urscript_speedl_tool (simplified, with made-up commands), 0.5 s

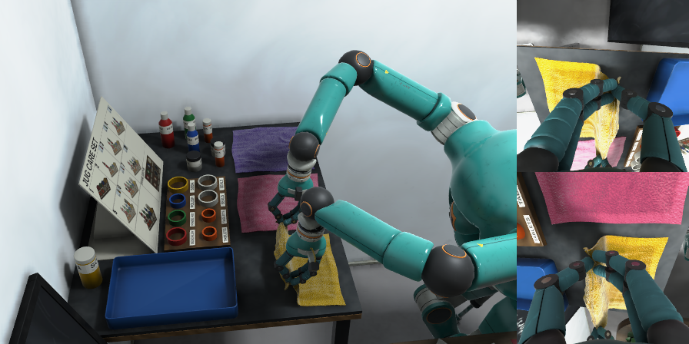R 53 1023 1108, -16 99 -2, 98 16 10, 0, tips 0 -21 143, 12 -7 143, -12 -8 142. L 66 1023 903, -16 99 -1, -98 -16 -10, 0, tips 0 21 142, 12 11 141, -12 9 142. Base. Camera 1110, -2 61 79, 100 3 0

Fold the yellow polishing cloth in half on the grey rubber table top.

right: speedl(in_tool([-0.007, 0.050, 0.029, -0.10, -0.01, 0.00]), a=5)
right: rq_move(255)
right: set_thumb([0.000, 0.000, 0.000])
right: set_index([0.000, 0.000, 0.000])
right: set_middle([0.000, 0.000, 0.000])
left: speedl(in_tool([0.008, -0.036, 0.033, 0.10, 0.01, 0.01]), a=5)
left: rq_move(255)
left: set_thumb([0.000, 0.000, 0.000])
left: set_index([0.000, 0.000, 0.000])
left: set_middle([0.000, 0.000, 0.000])
set_base([0.000, 0.000, 0.000])
